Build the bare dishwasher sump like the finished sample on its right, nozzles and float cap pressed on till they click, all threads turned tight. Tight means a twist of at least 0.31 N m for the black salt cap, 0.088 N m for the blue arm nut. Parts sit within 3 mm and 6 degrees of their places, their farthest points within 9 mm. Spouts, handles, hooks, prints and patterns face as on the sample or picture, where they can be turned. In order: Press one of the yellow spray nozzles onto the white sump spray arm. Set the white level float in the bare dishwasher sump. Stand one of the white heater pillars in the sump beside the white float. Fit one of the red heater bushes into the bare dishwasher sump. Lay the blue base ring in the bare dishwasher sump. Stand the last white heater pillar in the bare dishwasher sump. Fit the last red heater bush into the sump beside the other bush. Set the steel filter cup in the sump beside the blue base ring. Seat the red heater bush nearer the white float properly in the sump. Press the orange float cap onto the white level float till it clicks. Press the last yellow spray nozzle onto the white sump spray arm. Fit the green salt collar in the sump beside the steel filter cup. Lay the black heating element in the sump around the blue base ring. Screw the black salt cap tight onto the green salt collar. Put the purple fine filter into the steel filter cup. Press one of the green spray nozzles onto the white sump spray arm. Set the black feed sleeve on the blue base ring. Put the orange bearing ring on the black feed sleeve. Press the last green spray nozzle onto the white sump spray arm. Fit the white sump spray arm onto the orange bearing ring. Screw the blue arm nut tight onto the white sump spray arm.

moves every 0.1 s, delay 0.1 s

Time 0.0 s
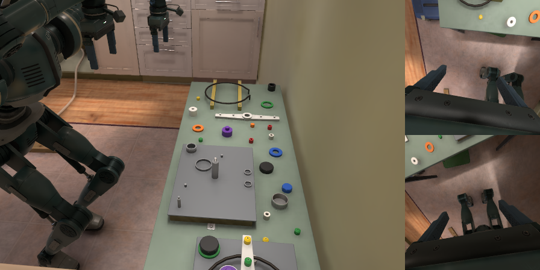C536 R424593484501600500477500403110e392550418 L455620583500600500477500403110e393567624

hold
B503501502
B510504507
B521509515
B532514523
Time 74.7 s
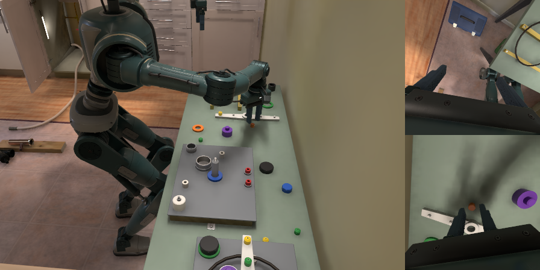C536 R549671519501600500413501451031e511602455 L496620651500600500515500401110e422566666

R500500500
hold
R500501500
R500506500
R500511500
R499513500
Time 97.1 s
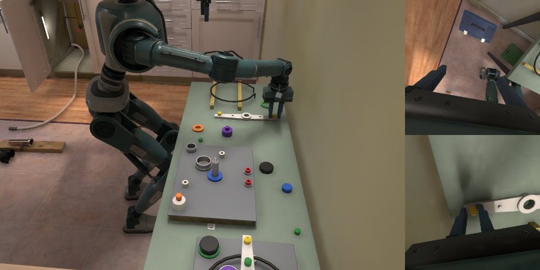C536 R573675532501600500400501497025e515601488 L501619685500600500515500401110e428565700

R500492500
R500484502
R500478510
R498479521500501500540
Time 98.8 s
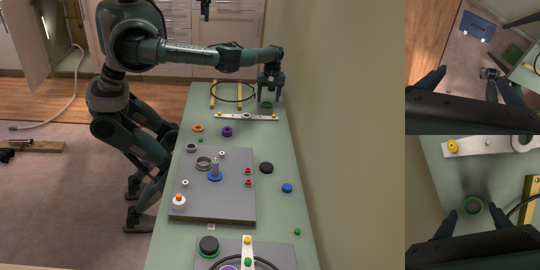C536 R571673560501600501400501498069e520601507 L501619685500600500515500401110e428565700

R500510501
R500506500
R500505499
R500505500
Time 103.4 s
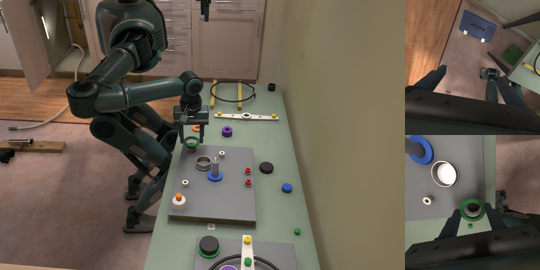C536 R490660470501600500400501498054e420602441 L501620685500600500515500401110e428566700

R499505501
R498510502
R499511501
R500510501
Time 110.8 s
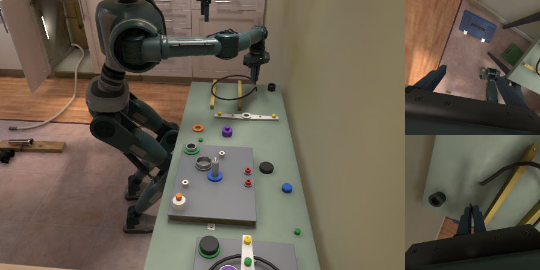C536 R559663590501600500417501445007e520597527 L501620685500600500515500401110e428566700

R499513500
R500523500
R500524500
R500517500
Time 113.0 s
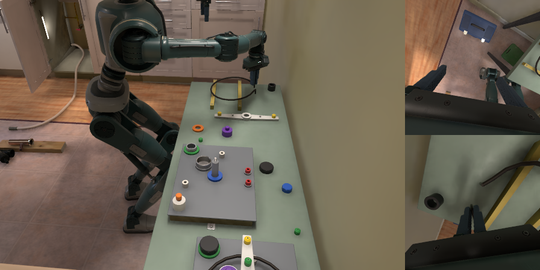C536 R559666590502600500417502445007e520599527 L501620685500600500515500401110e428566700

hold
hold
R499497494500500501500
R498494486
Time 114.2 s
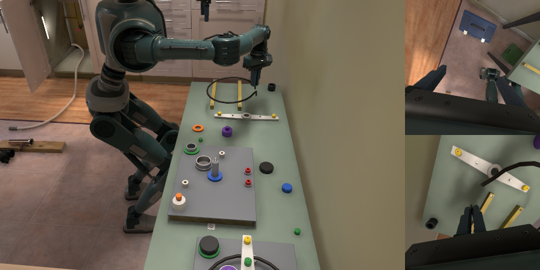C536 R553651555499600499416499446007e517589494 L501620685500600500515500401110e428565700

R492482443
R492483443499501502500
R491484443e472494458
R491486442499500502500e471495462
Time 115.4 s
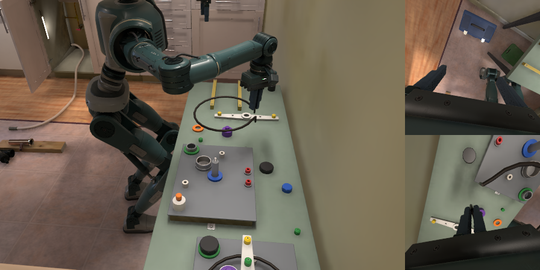C536 R542636483495600497415494448007e482589448 L501620685500600500515500401110e428566700

R491507442499501502500
R491512444
R491519446498501501500
R492526450498501501500
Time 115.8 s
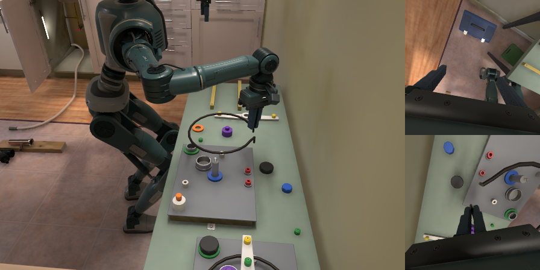C536 R538640459494600497415493448007e471592443 L501620685500600500515500401110e428566700

R493532459
R495534469
R497528481499501501500
R498519491499501502500
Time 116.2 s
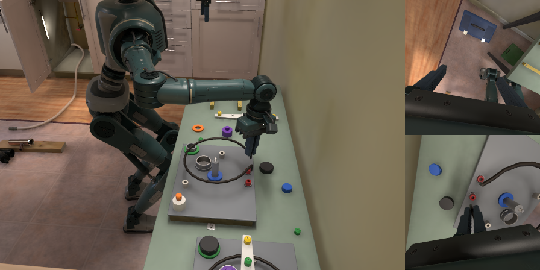C536 R535653443493600495414492449007e465595441 L501619685500600500515500401110e428566700

R499509497
hold
hold
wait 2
R498502502499500502500
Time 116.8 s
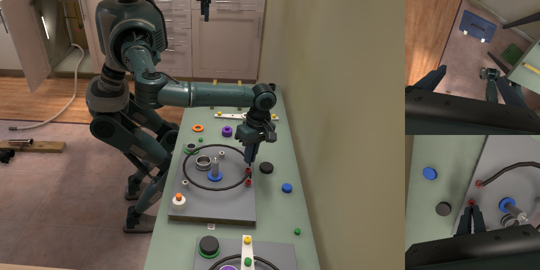C536 R535657441492600495414490450007e465595441 L501620685500600500515500401110e428566700

R497505502498500504500
R497507502
R499506500
R500504500
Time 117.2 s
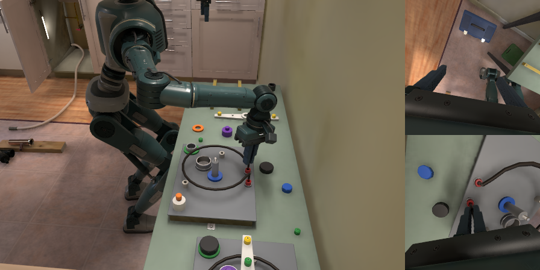C536 R534659442489599493415487450007e466595441 L501620685500600500515500401110e428566700

R500501500
hold
hold
R500502500
R500505500
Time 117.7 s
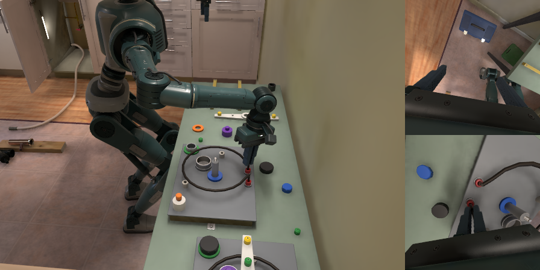C536 R534660442489599493414487450007e466596441 L501620685500600500515500401110e428565700

R499508500
R499508500
R499508500
R500507500
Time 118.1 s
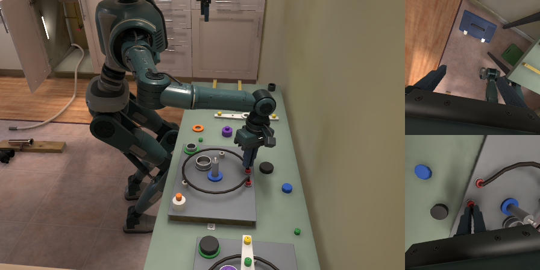C536 R534662442489599493414487450007e467596441 L501620685500600500515500401110e428565700

R500505500
R499503500
hold
hold
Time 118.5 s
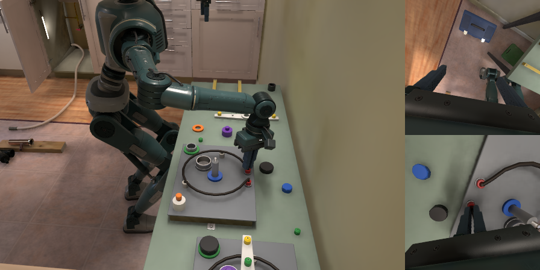C536 R534664442489599493414487450007e467596441 L501620685500600500515500401110e428566700

hold
R500500500500500501510
R500500500500500501508
hold
hold
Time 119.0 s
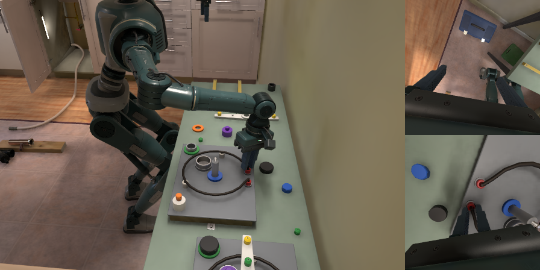C536 R534664442488599493415486450015e467596441 L501620685500600500515500401110e428566700

hold
hold
R500494500500499499500
R500488499500497499500
R500488498501491499500
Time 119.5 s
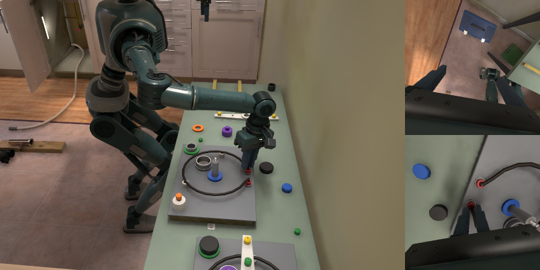C536 R534662442489599493415487449015e467596441 L501620685500600500515500401110e428566700

R501493496502485498531
R501496494502482498500
R500497493502482498500
R500498492502482498500
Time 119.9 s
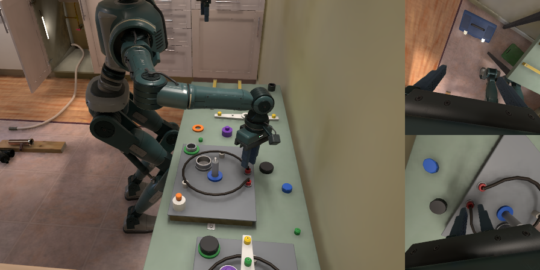C536 R534659440493600493427490432029e464596441 L501619685500600500515500401110e428566700

R500499491502482498500
R501500491502481498500
R501501492502481498500
R500501493502482499500
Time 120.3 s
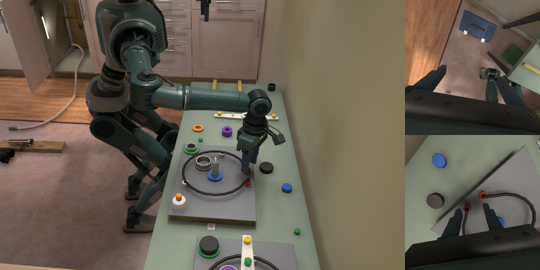C536 R534659437497600495448494415046e462596440 L501620685500600500515500401110e428566700

R500501494502482499500
R500501496503482499500
R500500497503482499500
R500500498502482499500
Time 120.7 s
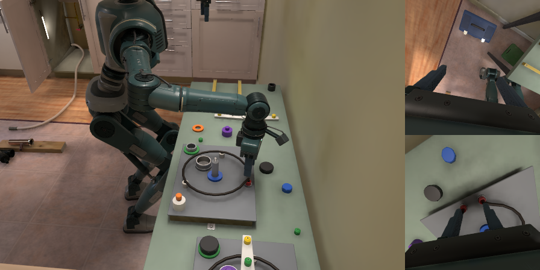C536 R534660435500600498472498404046e460596440 L501620685500600500515500401110e428566700

R500500500501486499500
R500501502501492500500
R500501502
R500501501
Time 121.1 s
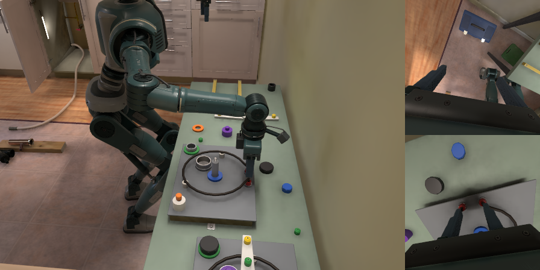C536 R534660435501600500488500401046e460596439 L501620685500600500515500401110e428566700

hold
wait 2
R500504499500505499500
R500507499500509499500
R499510499500507500500
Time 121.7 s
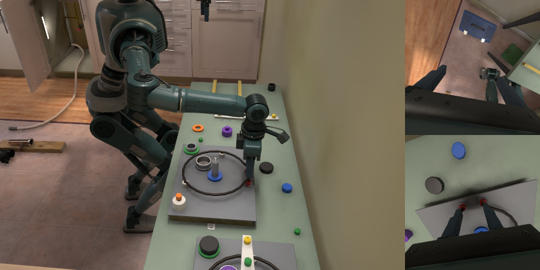C536 R534660435501600500486500401046e460596439 L501620685500600500515500401110e428566700

R499511500
R499511500
R498513500
R498513500500500501500
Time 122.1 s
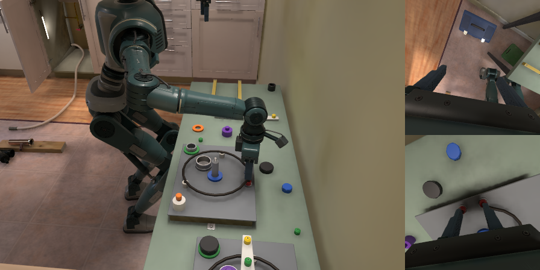C536 R534662435502600500480500402045e460596439 L501620685500600500515500401110e428565700

hold
hold
R499504499
R499497499
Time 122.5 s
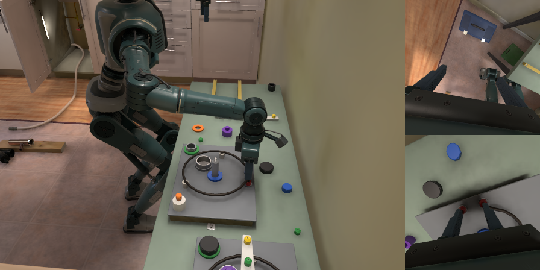C536 R534662435503600500480501402045e460596439 L501620685500600500515499401110e428566700

R499495499
R500495500
hold
hold
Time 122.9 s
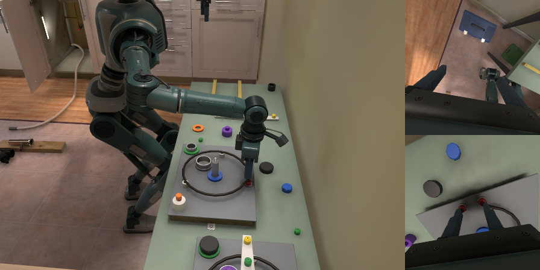C536 R534661434501600500480500402046e459596439 L501619685500600500515500401110e428566700

R501493501
R503487504500501500500
R512487514500503500500
R522493524500504500515
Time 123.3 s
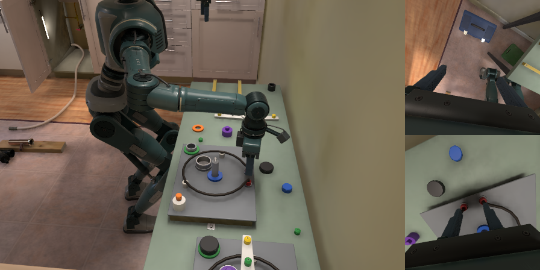C536 R535658435502600500479500402046e460596439 L501619685500600500515500401110e428565700

R529505532500505500500
R530517534500505500500
R528527532500505500500
R524531527500506500500
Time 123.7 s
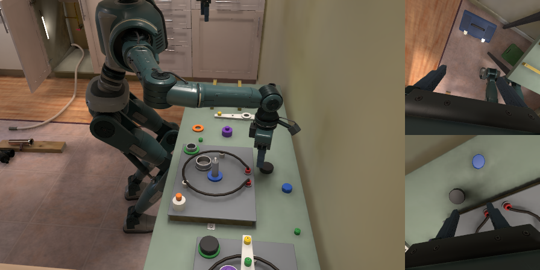C536 R547661448502600500472500404061e471596443 L501619685500600500515500401110e428565700

R516526519500506500500
R509518511500505500500
R504509504
hold
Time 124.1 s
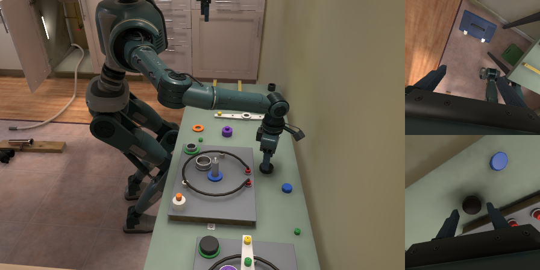C536 R553670455501600500465500406061e480599447 L501619685500600500515500401110e428565700

hold
hold
R499506500
R499512500
R499514500501500500500
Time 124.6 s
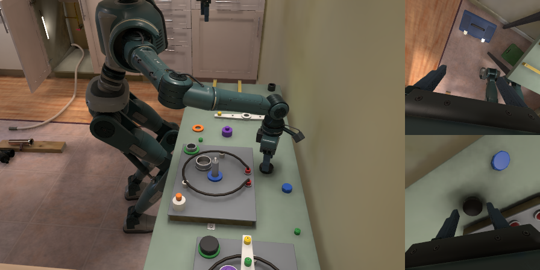C536 R553672455501600500465500406061e480599447 L501620685500600500515500401110e428565700

R500512500
R500509500
R499506501
R500503500
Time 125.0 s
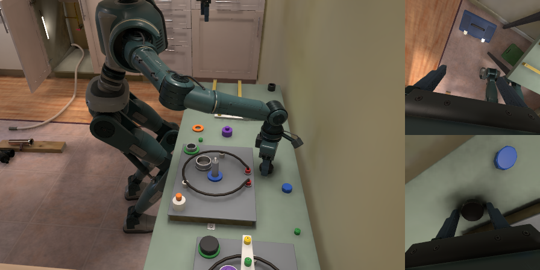C536 R553677455501600501465501406061e481601448 L501620685500600500515500401110e428566700

R500501500
hold
R500500500500500500475
hold
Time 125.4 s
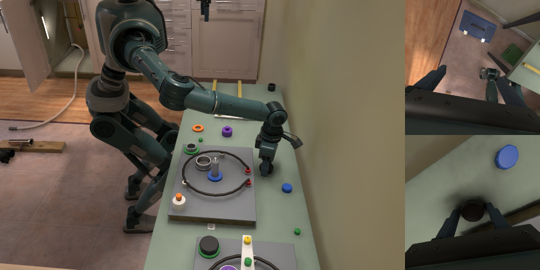C536 R553677456501600501465501406061e481601448 L501620685500600500515500401110e428566700

hold
hold
hold
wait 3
R499492500500499500500
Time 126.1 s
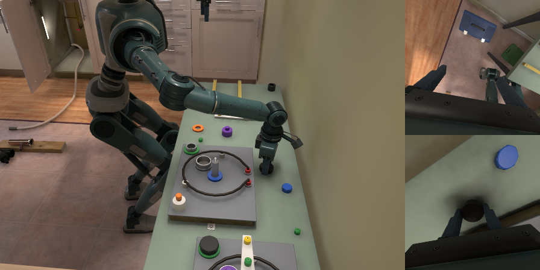C536 R553677455501600501465501406045e481601448 L501620685500600500515500401110e428566700

R497482501500497500500
R490468502500497500500
R481460505500497500500
R469461507500496500500
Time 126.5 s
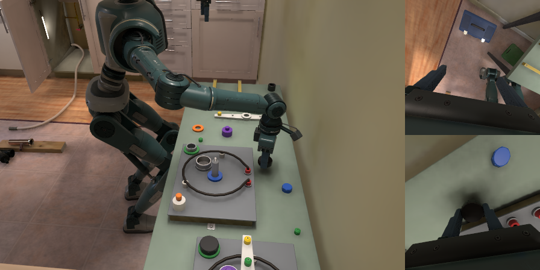C536 R550668456501600501468501405045e478599446 L501620685500600500515500401110e428566700

R458468509500496500500
R450478511500497501500
R447486512500497501500
R446493512500496501500
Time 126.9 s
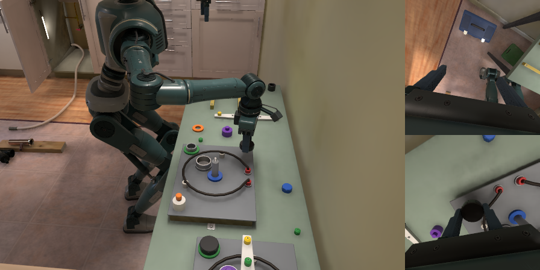C536 R532656460502600500473500404045e462596440 L501620685500600500515500401110e428565700

R445498512501496501500e451502494 Le500500500
R444502513501496501500e450503497
R445505513501497501500e450503501
R446508512500497501500e451501504
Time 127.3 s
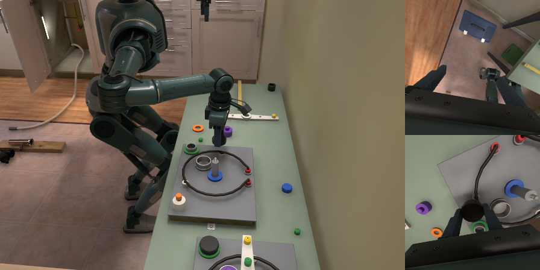C536 R510655466502600500478501402045e442596438 L501619685500600500515500401110e428565700

R450509511500496501500e453499506
R461508509500496501500e462499507
R475506506501497500500
R488504503501498500500
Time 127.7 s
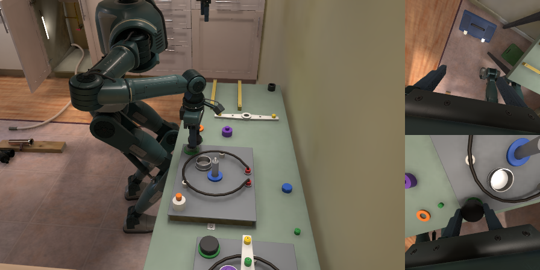C536 R491659470502600500483500401045e423596440 L501620685500600500515500401110e428566700

hold
R500500500
hold
R500500500
R499505500
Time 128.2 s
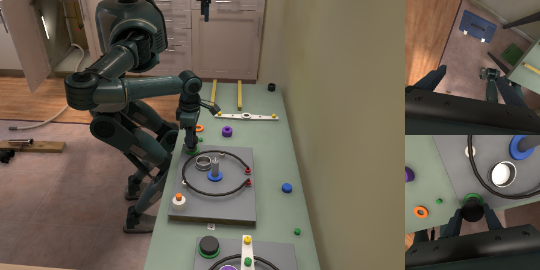C536 R489659471502600501485501401045e420596441 L501620685500600500515500401110e428566700

R499510499
R499511499
R500509500
R500508500
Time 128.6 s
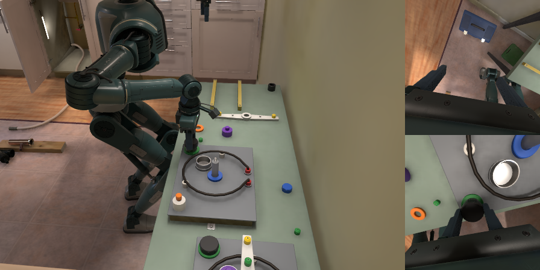C536 R489663470502600501485501401045e420596441 L501620685500600500515500401110e428566700

R500508500
R500505500
hold
hold
R500502500500523500500e500502499
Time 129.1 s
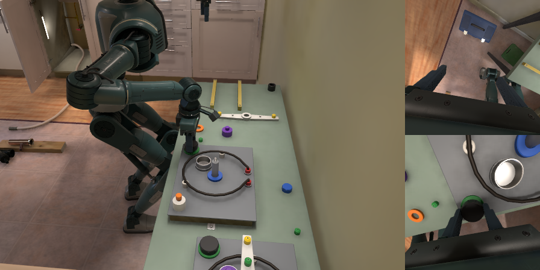C536 R489665470502600501485501401045e421595441 L501620685500600500515500401110e428566700

R500502500500546500500e499505501
R500502499500558501500
R499502499500559501500e499504500
R499502499500559500500
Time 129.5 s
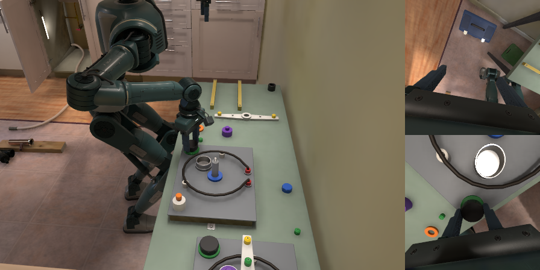C536 R489665470502600501438502422045e421596441 L501620685500600500515500401110e428566700

R500502499500559500500e499507501
R500502499500559501500
R500502499500559500500e500507501
R499502499500559500500
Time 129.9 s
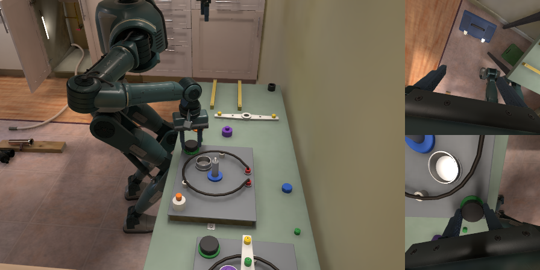C536 R489665471502600500400502493045e421598441 L501619685500600500515500401110e428565700

R499502499501559500500
R499502499501559500500e498504501
R499502499501560500500e499508502
R499502499501559500500
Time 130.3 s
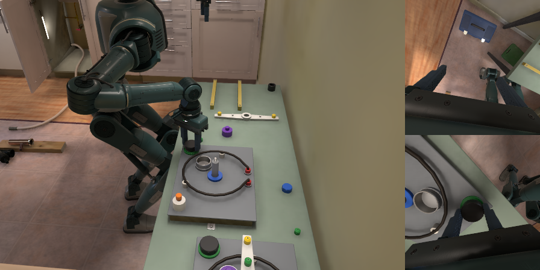C536 R489665471502600500428501569045e420600441 L501620685500600500515500401110e428565700

R499502499501559500500e499506502
R499502499501559500500
R499502499501559500500e499507502
R499502499501559500500
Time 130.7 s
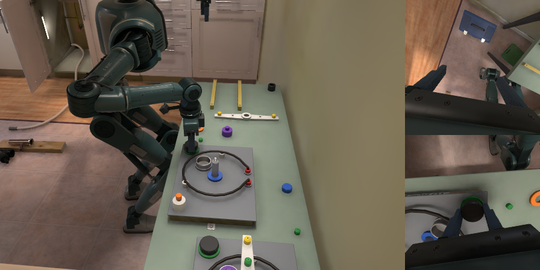C536 R489665470502600500503500600045e420602441 L501620685500600500515500401110e428565700

R499502499501560500500e498508502
R499502499501560500500
R499502499501559500500e498508502
R499502499501559500500
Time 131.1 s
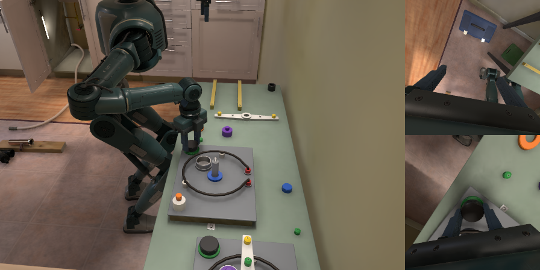C536 R489665470501600500577499564045e420604442 L501620685500600500515500401110e428565700

R499502499501559500500e496509502
R499502499501559499500
R499502499501559499500e496508503
R499502499500559499500e497509503
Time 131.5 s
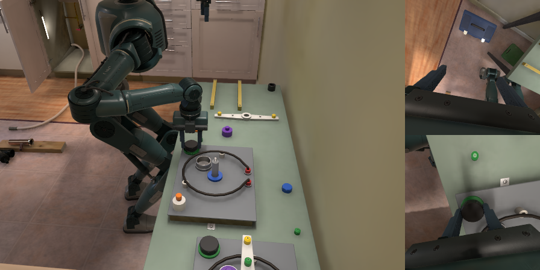C536 R489665470501600500599499487045e420607442 L501620685500600500515500401110e428566700

R499501499500556499500
R499501499500536499500
R499501499500515499500
hold
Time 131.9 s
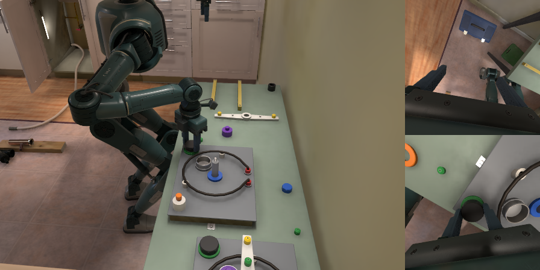C536 R489665471501600500566500425045e419609443 L501620685500600500515500401110e428566700

hold
R499501499500500500511
R499500499500496500500e499502501
R500500500500477499500e499501501
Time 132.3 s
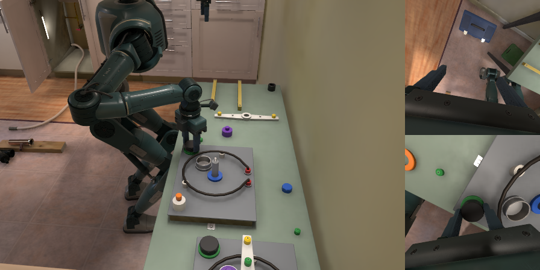C536 R489666470501600501564500424051e419609443 L501620685500600500515500401110e428566700

R500499500499456499500
R500500500499445500500e502495499
R500500500500443500500
R501500500500443500500e502495499
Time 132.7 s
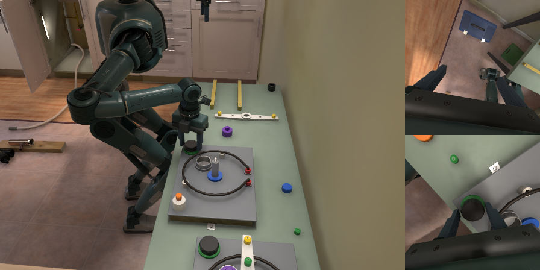C536 R489665470501600500594499465056e419608443 L501619685500600500515500401110e428566700

R500500500500442500500
R500500500500442500500e501494499
R500500500500442500500
R500500500500442500500e501495499
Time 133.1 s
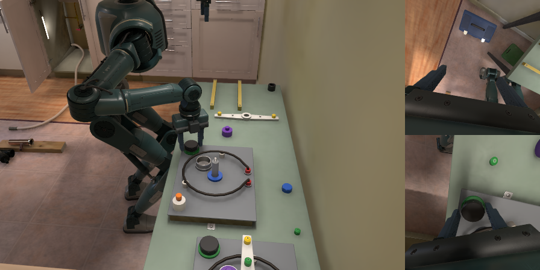C536 R489665470501600500589499545056e419605442 L501620685500600500515500401110e428565700

R500500500500442500500
R500500501500443500500e500496499
R500500501500443500500
R500500500500442500500e500494499
